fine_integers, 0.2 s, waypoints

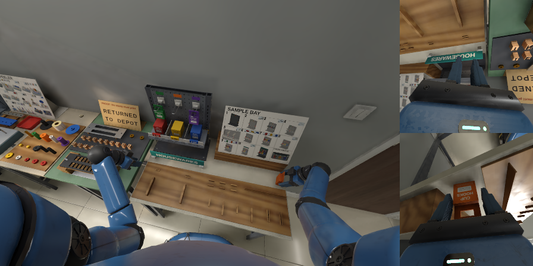R 497 -457 40, 14 38 -91, -94 34 0, 66. L 452 359 217, 35 -23 -91, 53 85 0, 24. Base. Camera 106 5 925, 62 5 -78, 8 -100 0
49722,-45707,4039,-15893,22792,3436,6618,45174,35879,21675,7496,26172,-1706,2386,0,0,0

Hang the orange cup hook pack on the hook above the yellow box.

49759,-45736,3868,-15906,22809,3366,6618,45156,35915,21664,7495,26170,-1711,2386,-3,-7,-2
